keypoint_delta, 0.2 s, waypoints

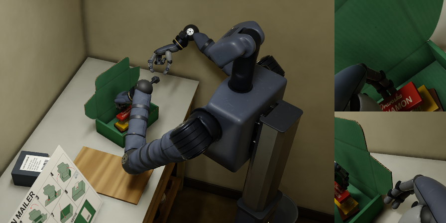R 12 1311 1684, -18 77 -62, -96 0 28, 42, tips 15 18 124, 24 75 126, 6 76 126, -10 41 66, -21 40 59. L -120 1398 1504, 0 100 0, 79 0 -62, 31, tips 15 -24 124, 24 -69 125, 7 -70 125, -10 -42 56, -22 -41 51. Base. Camera 1486, 3 68 73, 100 -4 0

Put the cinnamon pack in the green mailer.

R500500499503500499495500501t500500500i500500500m500500500r500500499l500500500 L503529507489500508512500490t501485496i499507498m500507497r500501501l500500500 B500500500
